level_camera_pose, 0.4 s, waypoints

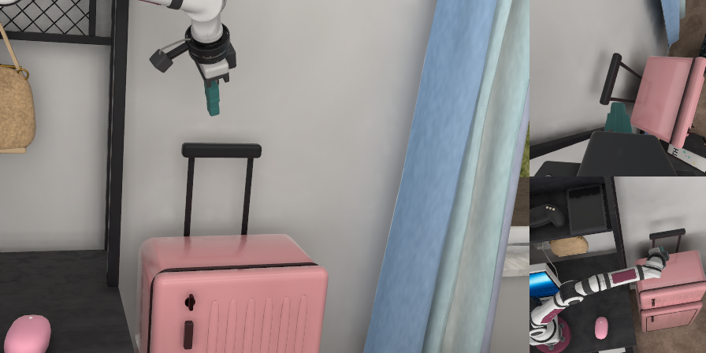R -71 216 1203, 6 77 64, 43 56 -71, 0. Camera 541, 2 27 96, 100 -9 0
R482554551506577564543556429000

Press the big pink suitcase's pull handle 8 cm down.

R485561577507555583549571449000
